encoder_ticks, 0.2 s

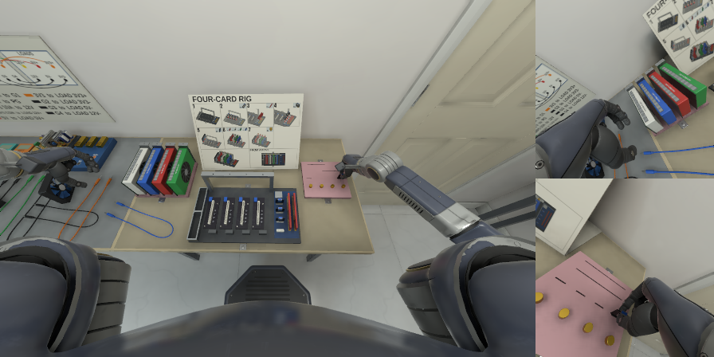R joints 74 61 -101 96 39 -52 36, 506 -305 43, -1 0 -100, 100 -1 -1, 0, tips 15 39 124, 17 55 126, 6 44 72, -10 40 63, -21 39 57. L joints 103 71 -71 92 81 -73 -17, 391 531 208, 0 0 -100, -100 0 0, 37, tips 15 -21 124, 24 -73 125, 7 -73 125, -10 -40 66, -22 -39 60. Torso joints 618. Base. Head 0 57. Camera 102 0 646, 54 0 -84, 0 -100 0
2892,2739,896,3143,2489,1459,2457,0,15,39,124,17,55,126,6,44,72,-10,40,63,-21,39,57,3216,2859,1235,3096,2971,1221,1859,37,15,-21,124,24,-73,125,7,-73,125,-10,-40,66,-22,-39,60,618,0,0,2048,2047,2699

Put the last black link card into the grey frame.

2893,2751,908,3164,2499,1439,2460,0,17,53,119,19,42,120,6,44,69,-10,40,61,-20,40,54,3217,2859,1235,3096,2971,1221,1859,37,15,-21,124,24,-73,125,7,-73,125,-10,-40,66,-21,-39,60,618,0,0,2048,2046,2699
